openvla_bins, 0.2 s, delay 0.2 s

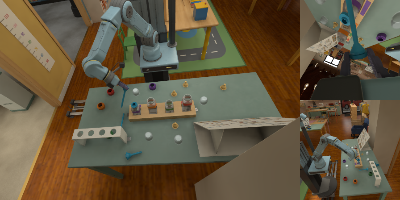R -131 -68 788, 76 47 45, -32 -33 89, 37. Base. Camera 806, -13 -55 -82

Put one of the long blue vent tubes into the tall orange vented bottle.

150 127 102 162 155 122 112 128 128 128
